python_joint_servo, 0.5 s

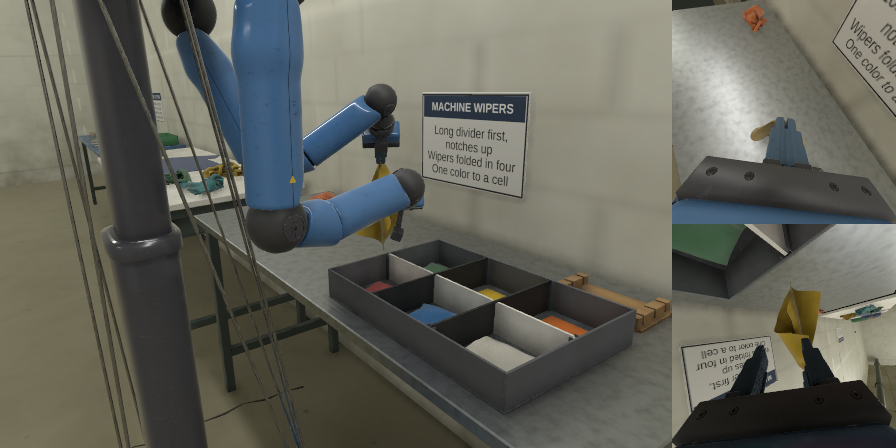R joints -11 -10 107 54 -53 -61, 481 10 206, 52 76 -40, -83 56 0, 48. L joints -26 14 108 -46 -107 -120, 542 166 298, 40 57 -71, 82 -57 0, 2. Torso joints 815. Base. Camera -247 -909 512, 49 82 -29, 85 -52 -5
right.servo_j([-0.196, -0.181, 1.865, 0.940, -0.920, -1.065])
right.gripper.move(0.048)
left.servo_j([-0.446, 0.249, 1.892, -0.806, -1.861, -2.092])
left.gripper.move(0.002)
torso.move(0.815)
base.move(0.000, 0.000, 0.000)

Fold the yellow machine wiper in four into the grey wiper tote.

right.servo_j([-0.152, -0.178, 1.859, 0.988, -0.977, -1.129])
left.servo_j([-0.377, 0.189, 2.033, -0.626, -1.835, -1.845])
left.gripper.move(0.001)
